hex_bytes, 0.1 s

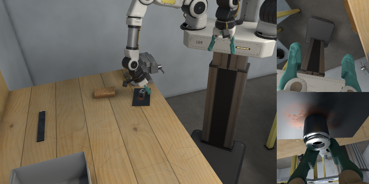R 5 707 1071, 40 91 12, -28 0 96, 14. L 300 413 888, 0 100 0, -88 0 48, 72. Camera 742, -4 55 83, 100 6 0

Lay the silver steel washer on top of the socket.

8187FC7F6800800800CCE800800800800800800000
